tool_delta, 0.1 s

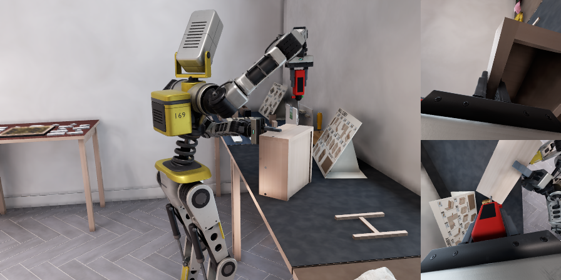R 378 187 1634, 1 100 1, -99 1 -11, 42. L 273 380 1528, 80 0 -60, 0 100 0, 16. Base. Camera 1432, -1 25 97, 100 3 0

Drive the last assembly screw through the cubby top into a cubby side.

R499499511499500501490 L501500500501500500484 B500500500
